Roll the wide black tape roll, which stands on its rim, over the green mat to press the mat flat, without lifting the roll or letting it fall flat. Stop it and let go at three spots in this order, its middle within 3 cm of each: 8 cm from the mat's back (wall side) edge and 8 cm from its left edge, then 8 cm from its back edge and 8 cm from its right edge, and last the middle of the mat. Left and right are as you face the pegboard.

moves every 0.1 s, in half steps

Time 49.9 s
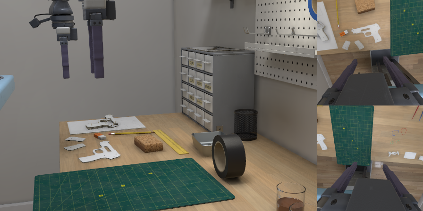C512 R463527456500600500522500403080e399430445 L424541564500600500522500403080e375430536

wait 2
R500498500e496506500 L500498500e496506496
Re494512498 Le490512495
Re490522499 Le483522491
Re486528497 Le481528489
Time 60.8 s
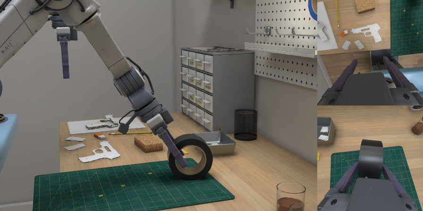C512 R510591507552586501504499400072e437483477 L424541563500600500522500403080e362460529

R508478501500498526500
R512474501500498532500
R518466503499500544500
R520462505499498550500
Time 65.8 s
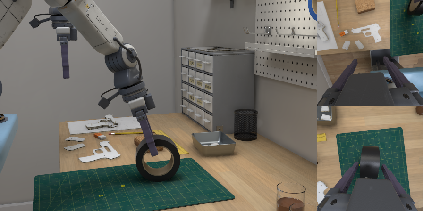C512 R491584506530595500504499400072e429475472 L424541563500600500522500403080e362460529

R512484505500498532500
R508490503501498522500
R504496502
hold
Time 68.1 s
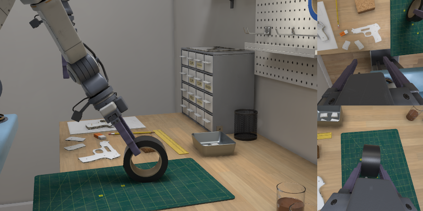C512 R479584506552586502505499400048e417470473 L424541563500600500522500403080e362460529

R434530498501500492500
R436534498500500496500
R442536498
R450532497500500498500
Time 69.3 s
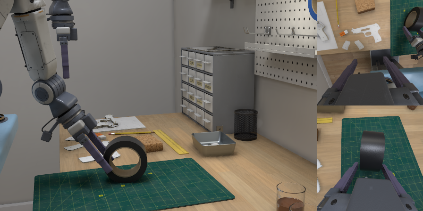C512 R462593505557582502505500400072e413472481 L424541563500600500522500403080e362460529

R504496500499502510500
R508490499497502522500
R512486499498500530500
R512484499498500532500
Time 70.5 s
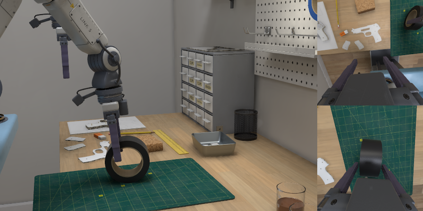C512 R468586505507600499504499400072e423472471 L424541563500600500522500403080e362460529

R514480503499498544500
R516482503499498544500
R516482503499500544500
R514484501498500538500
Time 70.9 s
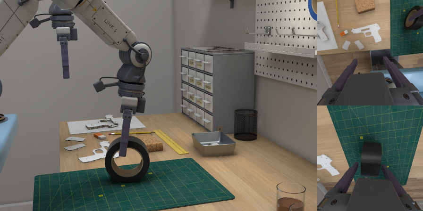C512 R471583506481598499505499400072e434478473 L424541563500600500522500403080e362460529

R512486499498500532500
R508490499499500520500
hold
R502498500
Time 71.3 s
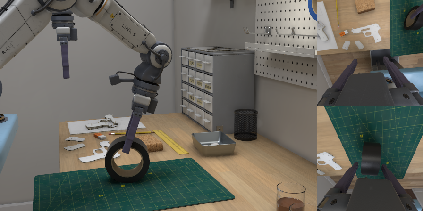C512 R472581506466594498505500400072e440484474 L424541563500600500522500403080e362460529

hold
hold
hold
R500500500500500500474
hold
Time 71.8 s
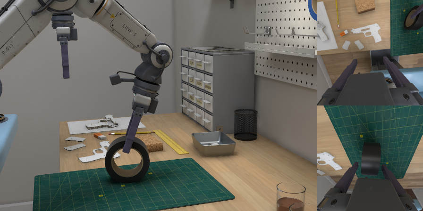C512 R472581506466594498505500400060e440484474 L424541563500600500522500403080e362460529

hold
hold
R498502500500500498500
R490506499501500488500
R480510497502498476500
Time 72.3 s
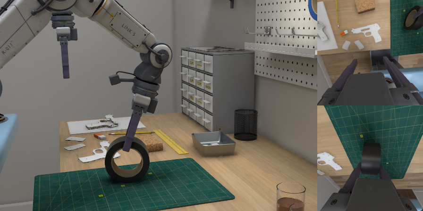C512 R472581506468595498504500400048e439483474 L424541563500600500522500403080e362460529

R470512498502498466500
R464512498501498460500
R460512497501500458500
R456512497501500458500
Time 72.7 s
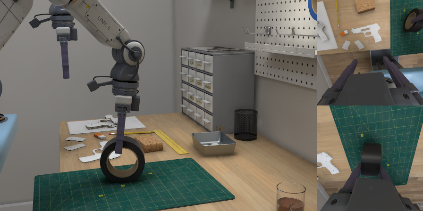C512 R467583506490599499505500400048e427474471 L424541563500600500522500403080e362460529

R446512497502500462500
R438514496502500468500
R432520496501500478500
R432524496499500486500
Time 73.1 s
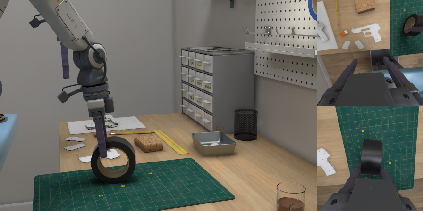C512 R458585505509600501505500400048e416468469 L424541563500600500522500403080e362460529

R438526496500500494500
R448524497
R460520499500500500500
R470518498500500500500
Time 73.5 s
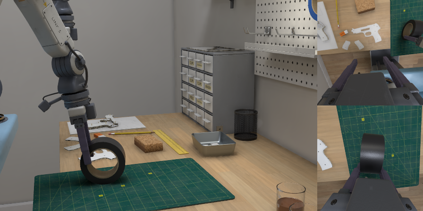C512 R448589505514599501505500400048e412467470 L424541563500600500522500403080e362460529

hold
R492508499500500500524
hold
hold
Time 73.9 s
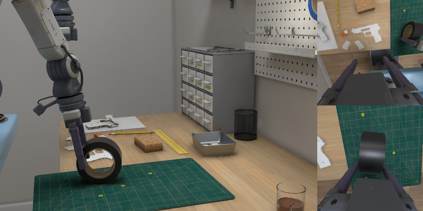C512 R445591504515599501505500400072e411467471 L424541563500600500522500403080e362460529

hold
R502496500498500504500
R508490499499500514500
R512486499498500526500
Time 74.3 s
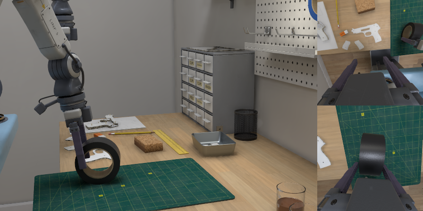C512 R446590504513599500505499400072e412467470 L424541564500600500522500403080e362460529

R516482501498500538500
R516478503499500542500
R518476505499500544500
R518478503499500544500
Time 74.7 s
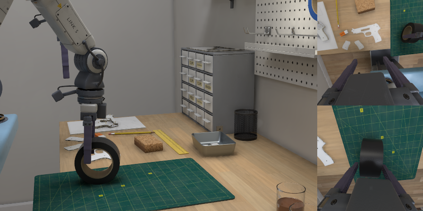C512 R449587505489599499505499400072e419470471 L424541563500600500522500403080e362460529

R520478503499500544500
R522478501499500544500
R524480500499500544500
R524482500499500542500
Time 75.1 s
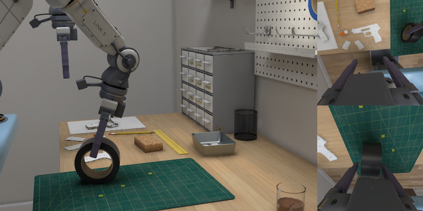C512 R452583505464593498505500400072e430476473 L424541563500600500522500403080e362460529

R520486501498500536500
R514490501498500528500
R508494499
R504498500
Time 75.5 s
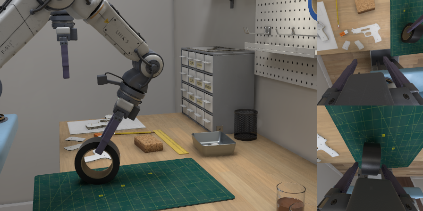C512 R455581505447585497505500400072e439483475 L424541563500600500522500403080e362460529

hold
hold
R500500500500500500475
hold
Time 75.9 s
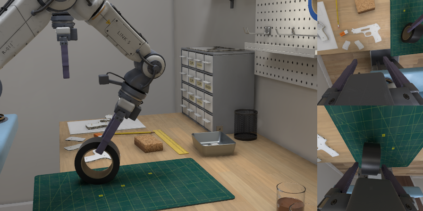C512 R455581505447585497505500400070e439484475 L424541563500600500522500403080e362460529

hold
R500500500500500500497
hold
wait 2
R494504500501500492500
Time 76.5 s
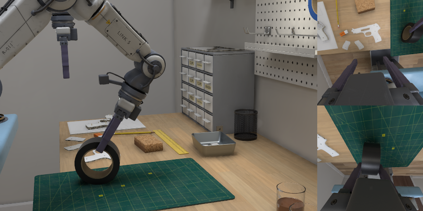C512 R455581505447585497505500400048e439484475 L424541563500600500522500403080e362460529

R486508499503500482500
R476508500502500470500
R470508498502500464500
R466508498503500460500
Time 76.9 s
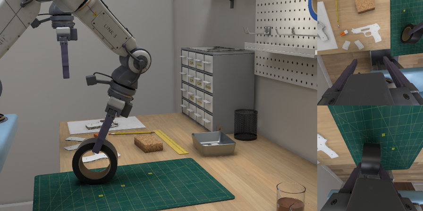C512 R452581505460592498505500400048e432477473 L424541563500600500522500403080e362460529

R464506498503500460500
R462508498501500458500
R462510498501500458500
R460510497501500458500
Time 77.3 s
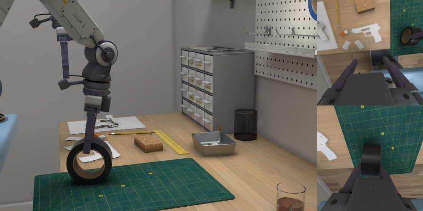C512 R447582505484599499505500400048e418468469 L424541563500600500522500403080e362460529

R458512497501500460500
R450514497502500462500
R440516496502500464500
R434520496502500472500
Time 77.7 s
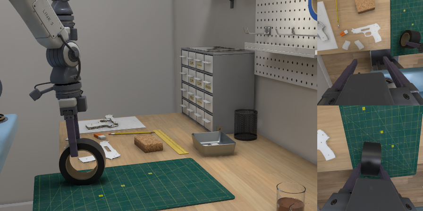C512 R439584504509600500505500400048e406464465 L424541563500600500522500403080e362460529

R430524497
R434528496501500492500
R442528498500500496508
R452526497
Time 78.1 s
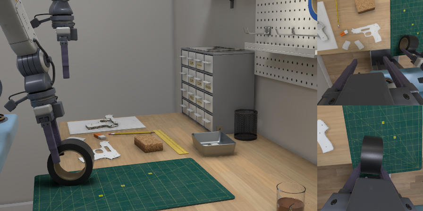C512 R428587504518598501505500400048e400463466 L424541563500600500522500403080e362460529

R464520498
R478514497
R488510499500500500532
hold
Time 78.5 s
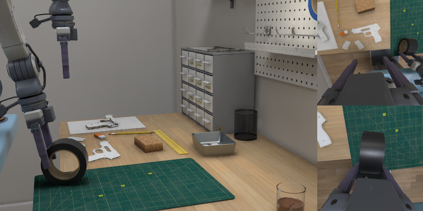C512 R423590503518598501505500400078e399464468 L424541563500600500522500403080e362460529

hold
hold
R500498500
R500478500500500502500
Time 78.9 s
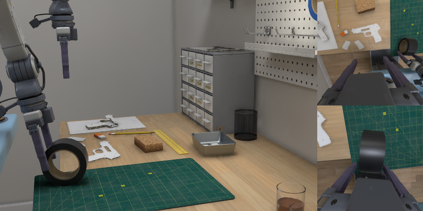C512 R423590503518598501505500400080e399464468 L424541564500600500522500403080e362460529

R498446500
R504418500500500504500
R512402501500500506500
R526410500500500506500
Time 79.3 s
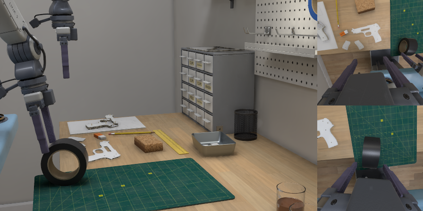C512 R424577504516599501505501400080e396461457 L424541563500600500522500403080e362460529

R536430502500500506500
R532458502
R520482501
hold
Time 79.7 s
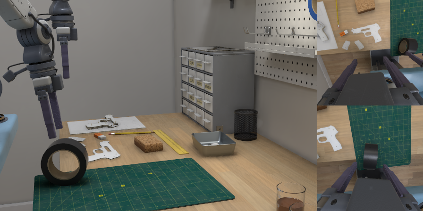C512 R429569504514599501505501400080e395460452 L424541563500600500522500403080e362460529

hold
hold
R504514502498500500494
R510530501
R512544503
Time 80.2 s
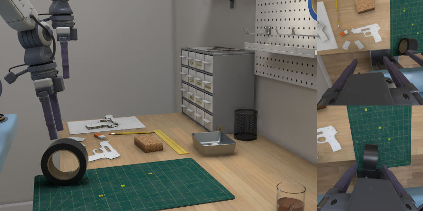C512 R429571504514599501505500400074e396461454 L424541563500600500522500403080e362460529

R512550501
R508544501
R506536500500500498500
hold
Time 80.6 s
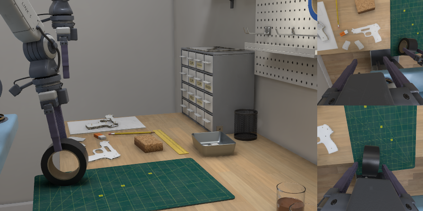C512 R431579504514599500505500400074e399462460 L424541563500600500522500403080e362460529

hold
R500502500
R500500500500500500472
hold
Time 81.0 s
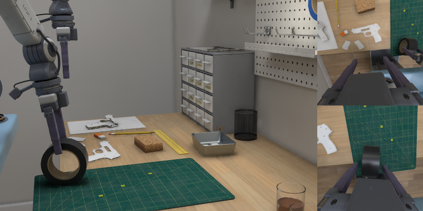C512 R431580504514599500505500400068e400462461 L424541563500600500522500403080e362460529

hold
hold
R500500500500498500500
R502502500500490502500
R506502500500478506500
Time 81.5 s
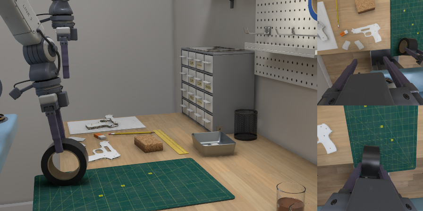C512 R431580504514599500505499400048e400462461 L424541563500600500522500403080e362460529

R512506501497470514500
R518508503495470522500
R526508504492476533500
R532508506491484541500
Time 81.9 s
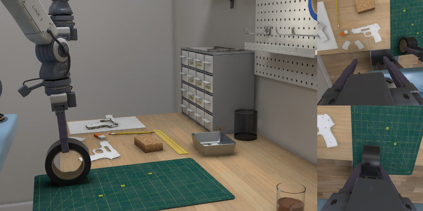C512 R434581504503600500522499403048e404463463 L424541563500600500522500403080e362460529

R535508508489492545500
R535508510489498545500
R539508510489500545500
R545512511489500543500
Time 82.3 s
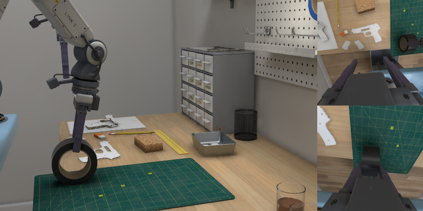C512 R440581506477597493526500403048e418469471 L424541563500600500522500403080e362460529

R555518515489500541500
R563522516490500535500
R569528518494500524500
R569532520495500514500
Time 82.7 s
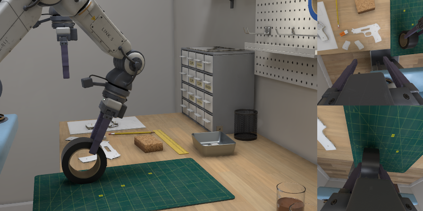C512 R450584509456589488526500403048e434482479 L424541563500600500522500403080e362460529

R569536518
R565540518498500504500
R557538514
R547534513500500502500
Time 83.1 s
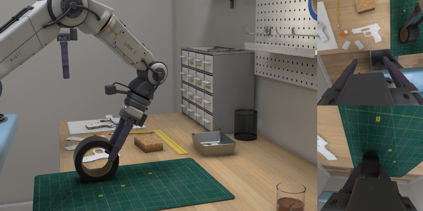C512 R462589512452587487526500404048e444493483 L424541563500600500522500403080e362460529

R537530510
R526524506500500500500
hold
R506508502500500500524
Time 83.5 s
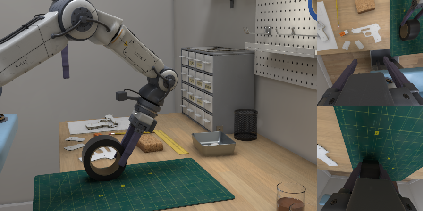C512 R467594513451586487526500404048e448499485 L424541564500600500522500403080e362460529

R502502500
hold
hold
R500498500500500498500
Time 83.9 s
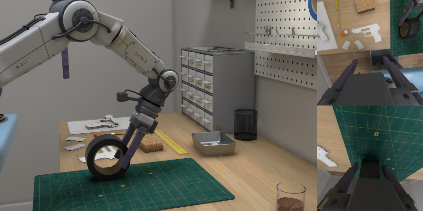C512 R467594513451586487526500404072e448500485 L424541563500600500522500403080e362460529

R496492498503500488500
R490486499506500474500
R486478497510500463500
R484476495511500459500
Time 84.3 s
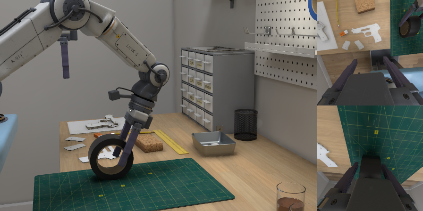C512 R466592513459591489526500404072e442491483 L424541563500600500522500403080e362460529

R484474495511500457500
R484474495511500455500
R484474495511500455500
R482474495511500455500
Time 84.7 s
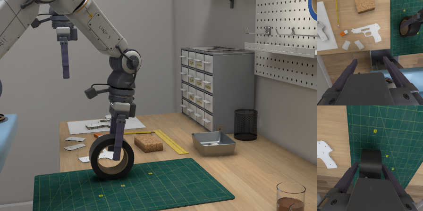C512 R463588512484599495526500403072e429477477 L424541564500600500522500403080e362460529

R482474495511500455500
R482474495511500455500
R480474493511500457500
R480476495511500457500
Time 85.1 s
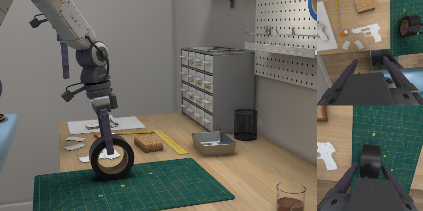C512 R460584511511599502526499403072e416469471 L424541563500600500522500403080e362460529

R480478497510500463500
R484484499508500471500
R490490499507500484500
R496496498503500492500
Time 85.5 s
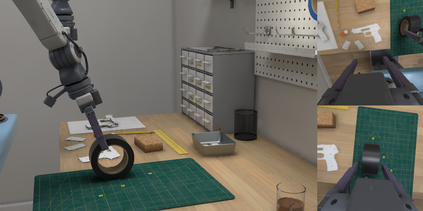C512 R457580511532594508526499403072e408465467 L424541563500600500522500403080e362460529

hold
hold
hold
hold
R516500505
